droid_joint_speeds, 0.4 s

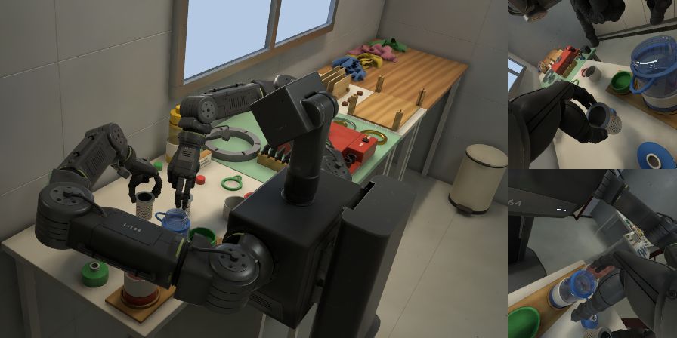R joints 110 44 -92 121 130 -62 -39, 344 -36 1021, 1 1 -100, -37 93 0, 78, tips 13 -6 104, 20 85 105, 5 84 106, -8 34 52, -18 33 47. L joints 100 23 -96 89 128 -63 -53, 469 -32 960, 0 0 -100, 34 94 0, 43, tips 13 -11 105, 20 -67 106, 5 -66 106, -8 -34 51, -18 -33 46. Torso joints 635. Base. Camera -254 817 1736, 39 -77 -51, -85 -52 13

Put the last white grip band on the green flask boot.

[-0.13, 0.78, -0.12, 0.27, -0.19, -0.10, -0.13, 0.00, -0.001, -0.008, -0.002, 0.000, 0.008, -0.002, 0.000, 0.008, 0.000, 0.000, -0.001, 0.003, 0.003, -0.003, 0.004, 0.43, 0.12, 0.17, 0.17, 0.21, -0.17, 0.40, 0.64, 0.000, 0.000, 0.000, 0.000, 0.000, 0.000, 0.000, 0.000, 0.000, 0.000, -0.002, -0.010, -0.001, -0.003, -0.005, -0.001, 0.000, 0.000, 0.000]
